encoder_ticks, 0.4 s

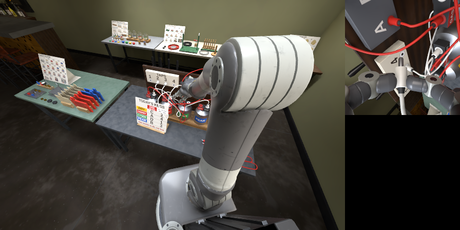R joints -7 7 -19 129 124 19 76, 667 -67 1158, 82 3 -57, -48 59 -65, 11, tips 0 -20 158, 30 107 171, 0 14 159, -30 95 176. Torso joints 805. Base. Camera 15 142 1669, 62 -12 -77, -19 -98 0
1973,2129,1834,3517,3455,2268,2914,11,0,-20,158,30,107,171,0,14,159,-30,95,176,805,0,0,2048

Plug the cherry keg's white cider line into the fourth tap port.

1867,2113,1819,3490,3577,2205,2599,0,0,-5,150,30,108,170,0,-8,147,-30,95,176,805,0,0,2048
